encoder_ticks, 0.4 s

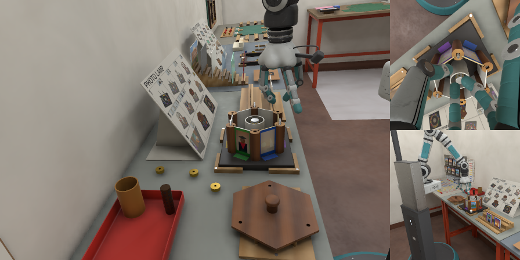R joints 49 12 133 1 35 -31, 309 -278 192, 0 1 -100, 95 -32 0, 21, tips 0 -19 147, 109 -35 133, 11 15 147, -11 14 146, -112 -37 129. Torso joints 749. Base. Camera 608 387 502, -8 -87 -48, -98 15 -12
2600,2182,3564,2058,2447,1699,21,0,-19,147,109,-35,133,11,15,147,-11,14,146,-112,-37,129,749,0,0,2048

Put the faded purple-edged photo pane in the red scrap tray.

2643,2214,3546,2051,2430,1672,21,0,-19,146,113,-36,129,11,15,146,-11,15,146,-112,-37,129,749,0,0,2048
